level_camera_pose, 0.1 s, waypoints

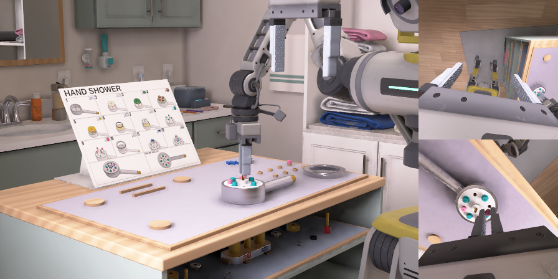R 86 349 1533, 0 100 0, 21 0 -98, 12. L 144 65 998, 0 100 0, -54 0 84, 110. Base. Camera 442, 0 18 98, 100 0 0
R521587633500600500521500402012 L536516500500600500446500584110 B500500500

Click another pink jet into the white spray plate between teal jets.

R521589632500600500521500402000
